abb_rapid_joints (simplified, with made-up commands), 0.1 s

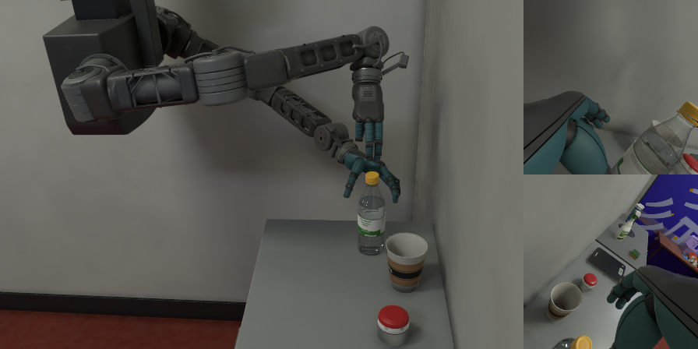R joints 101 16 -104 58 75 -111 126, 656 -211 293, -1 0 -100, 0 -100 0, 73, tips 15 3 124, 24 91 125, 7 91 125, -10 40 66. L joints 53 14 -72 65 64 -11 64, 656 -126 114, 1 -91 -42, -100 0 -1, 96, tips 15 12 123, 21 -106 124, 4 -106 125, -12 -107 121. Torso joints 428. Camera 625 -1385 914, -16 85 -50, 99 14 -8
T_ROB_R: MoveAbsJ [101.4,16.4,-103.6,58.4,75.4,-110.8,125.6], v10, fine, tool0;
T_ROB_R: g_MoveTo 73.0;
T_ROB_R: Set_thumb [15.1,2.7,124.1];
T_ROB_R: Set_index [24.0,90.8,125.2];
T_ROB_R: Set_middle [6.5,90.6,125.2];
T_ROB_R: Set_ring [-9.9,40.1,65.8];
T_ROB_L: MoveAbsJ [52.6,13.6,-72.0,64.7,63.7,-10.7,63.9], v10, fine, tool0;
T_ROB_L: g_MoveTo 96.0;
T_ROB_L: Set_thumb [14.6,12.2,122.9];
T_ROB_L: Set_index [20.8,-105.9,123.9];
T_ROB_L: Set_middle [4.4,-106.3,124.9];
T_ROB_L: Set_ring [-12.4,-106.8,121.5];
Set_torso [428.1];

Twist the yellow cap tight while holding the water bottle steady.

Stop;
